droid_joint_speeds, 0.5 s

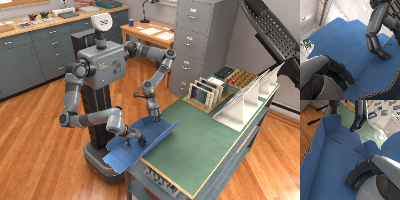R joints 20 38 -10 108 67 -86 -34, 550 -212 879, 1 -1 -100, 42 91 0, 45, tips 17 16 124, 26 77 124, 6 78 124, -15 78 121. L joints 64 58 -92 125 -5 -49 95, 520 -19 912, 36 -21 -91, -79 46 -42, 46, tips 17 -15 124, 26 -77 125, 6 -77 125, -15 -78 121. Torso joints 621. Base. Camera 1149 -772 1786, -53 61 -59, 75 67 1

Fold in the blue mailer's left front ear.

[0.00, 0.00, 0.00, 0.00, 0.00, 0.00, 0.00, 0.54, 0.000, 0.000, 0.000, -0.002, 0.001, 0.001, 0.000, 0.000, 0.000, 0.000, 0.000, 0.000, 0.23, -0.48, 0.04, -0.26, 0.44, -0.40, -0.03, 0.54, 0.000, 0.000, 0.000, 0.000, 0.000, 0.000, 0.000, 0.000, 0.000, 0.000, 0.000, 0.000, -0.001, 0.000, 0.000, 0.000]
